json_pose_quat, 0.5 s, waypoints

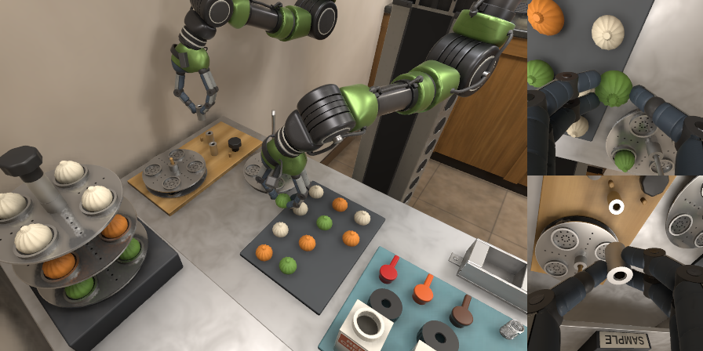R 583 -213 168, 15 26 -95, -67 73 10, 10, tips 0 -13 144, 12 14 146, -12 14 146. L 571 92 78, 0 1 -100, 44 -90 -1, 25, tips 0 21 145, 12 -21 146, -12 -21 147. Base. Camera 876 417 575, -44 -57 -70, -77 64 -3
{"right": {"position": [0.583, -0.213, 0.168], "rotation": [0.117, -0.352, 0.924, 0.097], "gripper": 0.010, "thumb": [0.000, -0.013, 0.144], "index": [0.012, 0.014, 0.146], "middle": [-0.012, 0.014, 0.146]}, "left": {"position": [0.571, 0.092, 0.078], "rotation": [0.003, -0.974, -0.226, -0.001], "gripper": 0.025, "thumb": [0.000, 0.021, 0.145], "index": [0.012, -0.021, 0.146], "middle": [-0.012, -0.021, 0.147]}, "base": [0.000, 0.000, 0.000]}

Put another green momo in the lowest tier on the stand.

{"right": {"position": [0.583, -0.212, 0.168], "gripper": 0.000, "thumb": [0.000, 0.000, 0.139], "index": [0.012, 0.002, 0.141], "middle": [-0.012, 0.001, 0.141]}, "left": {"position": [0.557, -0.051, 0.078], "rotation": [0.000, -0.978, -0.208, 0.000], "gripper": 0.011, "thumb": [0.000, 0.014, 0.143], "index": [0.012, -0.017, 0.145], "middle": [-0.012, -0.015, 0.145]}, "base": [0.001, 0.000, 0.000]}
